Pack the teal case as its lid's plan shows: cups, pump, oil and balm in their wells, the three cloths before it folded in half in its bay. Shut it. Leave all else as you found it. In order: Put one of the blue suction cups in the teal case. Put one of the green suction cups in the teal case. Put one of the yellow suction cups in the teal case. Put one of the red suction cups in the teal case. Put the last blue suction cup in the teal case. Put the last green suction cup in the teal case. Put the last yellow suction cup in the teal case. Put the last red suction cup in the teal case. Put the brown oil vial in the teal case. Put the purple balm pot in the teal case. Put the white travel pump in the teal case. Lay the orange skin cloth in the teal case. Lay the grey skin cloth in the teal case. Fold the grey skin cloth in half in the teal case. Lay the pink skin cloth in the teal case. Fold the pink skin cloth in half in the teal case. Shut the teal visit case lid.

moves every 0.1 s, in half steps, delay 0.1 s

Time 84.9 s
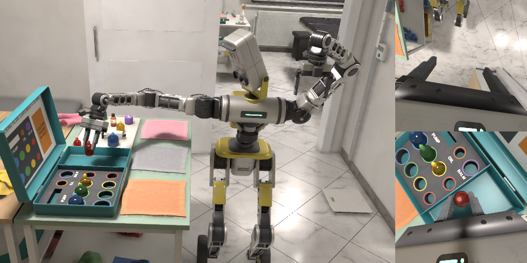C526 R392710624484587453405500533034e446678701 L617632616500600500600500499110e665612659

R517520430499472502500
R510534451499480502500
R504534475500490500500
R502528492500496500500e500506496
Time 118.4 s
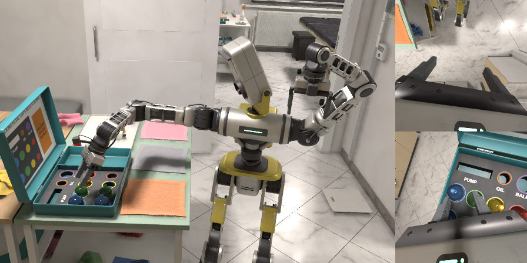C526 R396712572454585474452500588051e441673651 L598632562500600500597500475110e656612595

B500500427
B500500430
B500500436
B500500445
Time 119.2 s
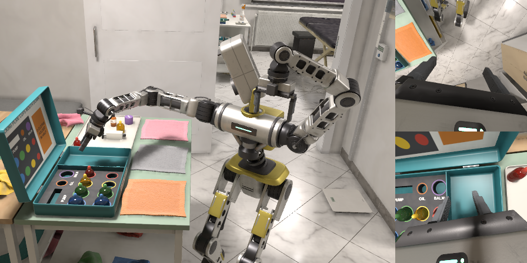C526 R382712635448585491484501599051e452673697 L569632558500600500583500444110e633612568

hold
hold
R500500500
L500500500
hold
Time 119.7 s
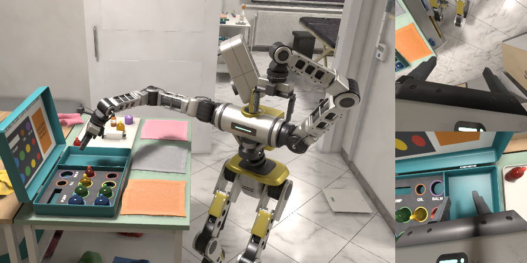C526 R382711635448585492485500599051e452672698 L569632558500600500582500443110e632612567

hold
R510502539499504494506
R521502580501508490500
R525502598501510488500
R525504594499508488500
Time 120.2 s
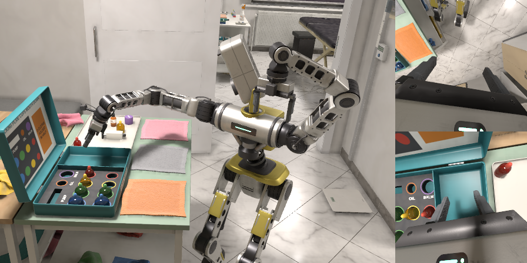C526 R385712649453588494490501599057e457675707 L569632558500600500582500443110e632612567

R524504592499508488500
R525504594501510488500
R525504594502510486500e534524534
R524502592500508486500
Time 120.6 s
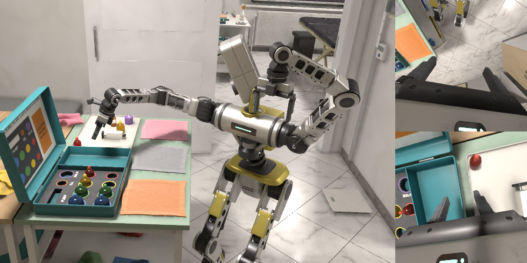C526 R391713670461592497497502600057e466680716 L569632558500600500582500443110e632612567

R524504592501508488500
R525504594501510488500
R525502594501510488500e531516523
R524502592501510488500e528518519
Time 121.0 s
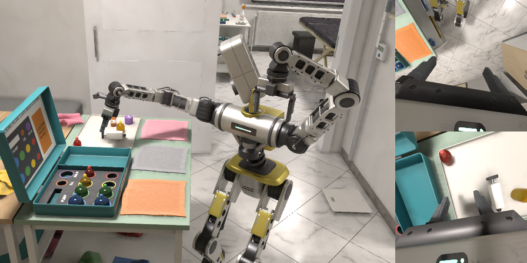C526 R396713690469595499504502600057e473684723 L569632558500600500582500443110e632612567

R524504592501510488500
R525502594501508488500
R525502594501508488500
R524502592500510486500
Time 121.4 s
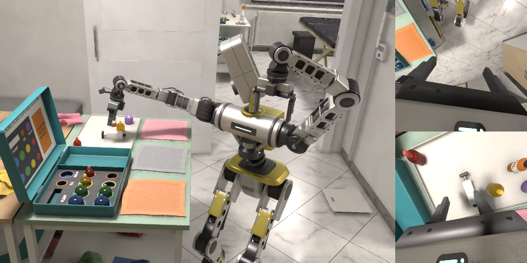C526 R401714711478598501510502599057e479685727 L569632558500600500582500443110e632612567

R524502592500510486500
R522504588501508490500
R518508568501506494500
R511512543
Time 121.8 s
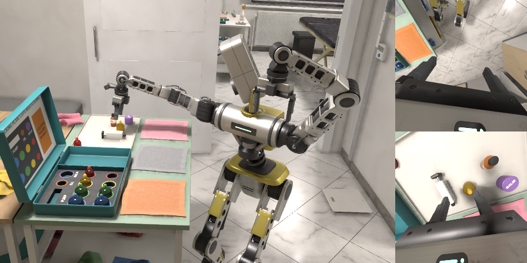C526 R406715729486599502517501599057e482683729 L569632558500600500582500443110e632612567

R502508520
hold
hold
R500500498
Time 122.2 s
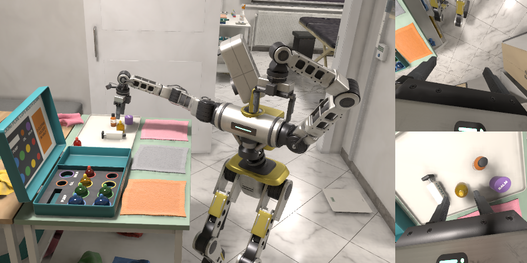C526 R407716731486599502517500599057e483683729 L569632558500600500582500443110e632612567

hold
hold
R500526500
R502550500
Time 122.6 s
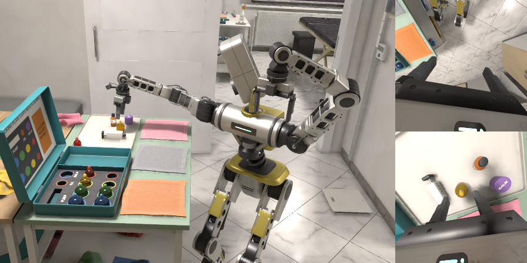C526 R407718731486599502517500599057e483683729 L569632558500600500582500443110e632612567

R502558500
R500554498
R500538498
R500522500
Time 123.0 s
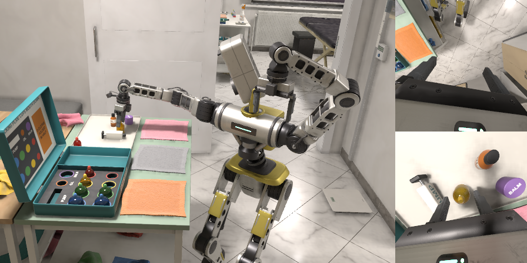C526 R407729731486599502517500599057e486686730 L569632558500600500582500443110e632612567

R500514500
R500512500
R500508500
hold
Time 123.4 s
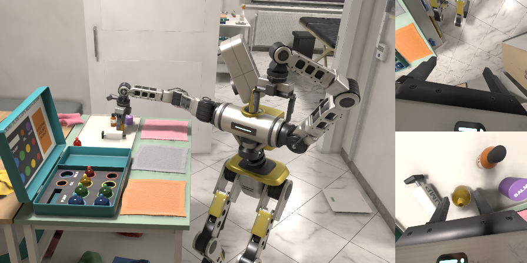C526 R407732731486599502517500599057e486687730 L569632558500600500582500443110e632612567

hold
R500498500500500500497
hold
R500500500500500500497
hold
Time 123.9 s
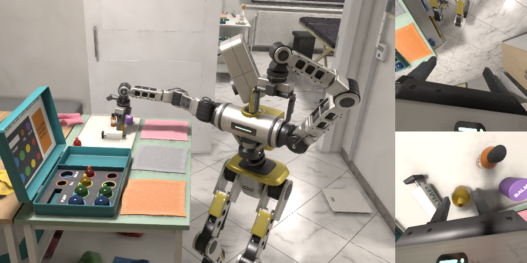C526 R407732731486599502517500599052e486687730 L569632558500600500582500443110e632612567

R500500500500500500497
hold
R500500500500500500497
hold
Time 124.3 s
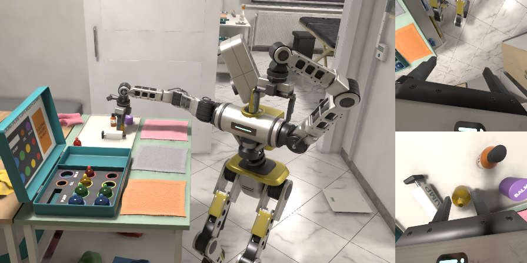C526 R407732731486599502517500599046e486687730 L569632558500600500582500443110e632612567

R500500500502500500497
hold
R500500500500498500497
hold
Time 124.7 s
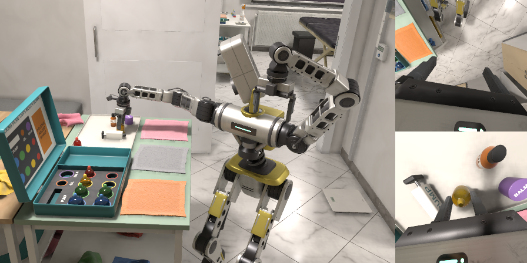C526 R407732731486599503517499599043e486686730 L569632558500600500582500443110e632612567

R500500500500500500497
hold
R500500500500500500497
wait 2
R500488500500502500497e498504498
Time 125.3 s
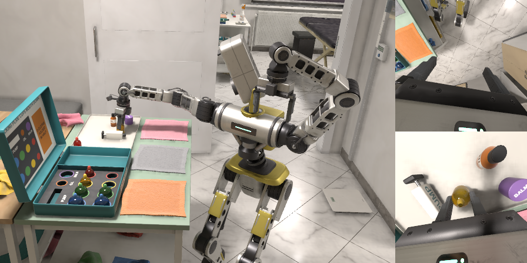C526 R407732731486599503516500599039e486686730 L569632558500600500582500443110e632612567

R500472500
R500454500498500500500
R500440500
R500432500
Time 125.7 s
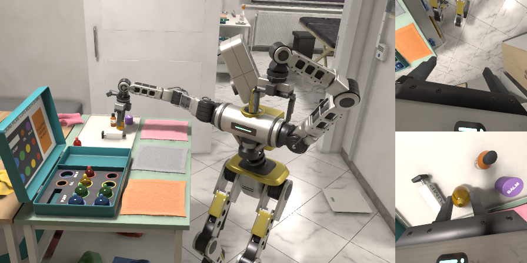C526 R407722731486599502517501599039e485684730 L569632558500600500582500443110e632612567

R500434498
R506446481502496500500e498470502
R512460460500490500500e509468507
R513478434500486500500e507476505
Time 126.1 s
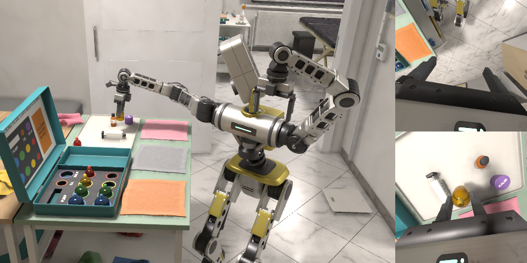C526 R408711728486599502514500599039e484680730 L569632558500600500582500443110e632612567

R508494413500484500500
R507502403500482500500e494484499
R507502403500482500500
R507502403500484500500
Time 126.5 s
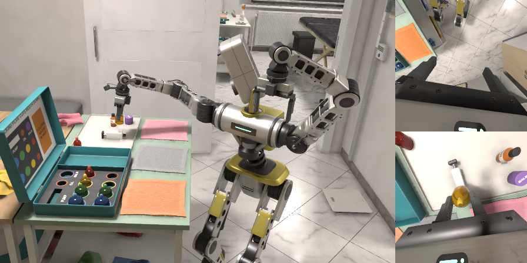C526 R410709707486599500500500600039e483675730 L569632558500600500582500443110e632612567

R507502403498484498500
R507500403498482498500
R507500403500482500500
R507500403500482500500e461504476
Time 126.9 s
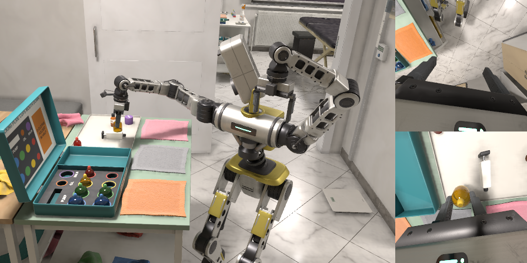C526 R412710685486599499487500599039e477674726 L569632558500600500582500443110e632612567

R507500405498482500500
R507500405498482500500
R507500405500484500500
R507500403500484500500
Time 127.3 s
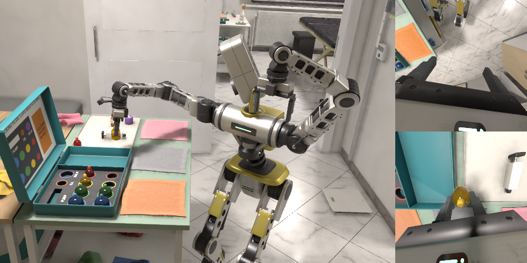C526 R413710667487599496476500597039e470674721 L569632558500600500582500443110e632612567

R507502403500482500500
R509502402500482500500
R507500403498482500500
R507500405498482500500
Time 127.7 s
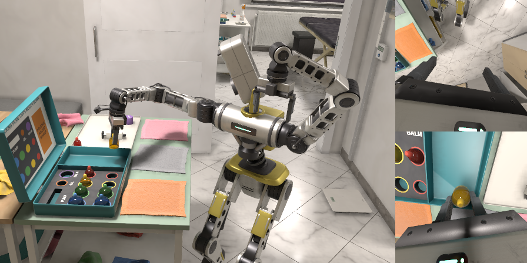C526 R415710645487599495463500593039e460673710 L569632558500600500582500443110e632612567

R507500405500484500500
R507500403500484500500
R507500403500482500500e468494427 Le500500500
R507500405500482500500
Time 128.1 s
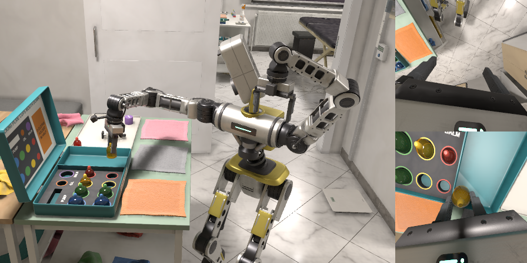C526 R417710621488599493450500587039e449673690 L569632558500600500582500443110e632612567

R507498405498482500500
R509502404498482500500
R508504407500484500500
R506520425500486502500
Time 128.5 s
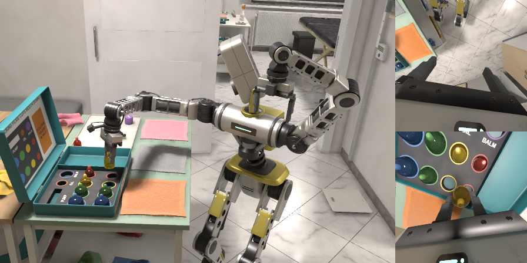C526 R418710603489599492440500580039e445672677 L569632558500600500582500443110e632612567

R504536449500490502500
R501538476
R501528492
R500516500498500500500
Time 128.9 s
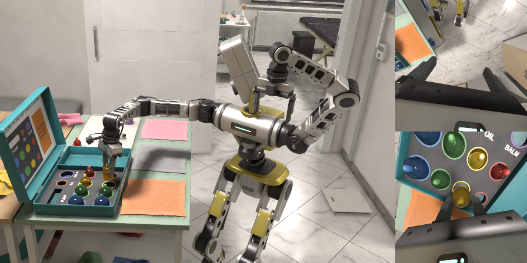C526 R419718593489599492435500576039e444674667 L569632558500600500582500443110e632612567

hold
hold
hold
R500512500
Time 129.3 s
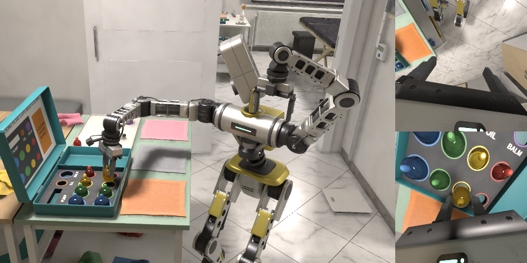C526 R419718594489599491435500576039e444675667 L569632558500600500582500443110e632612567

R502524500
R502528500
R500526500
R500524500
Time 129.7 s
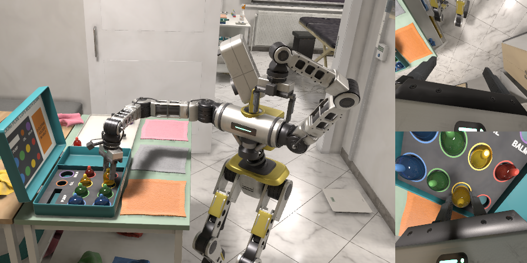C526 R419724593489599491435500576039e444676668 L569632558500600500582500443110e632612567

R500524500
R500524500
R500524502
R500518500
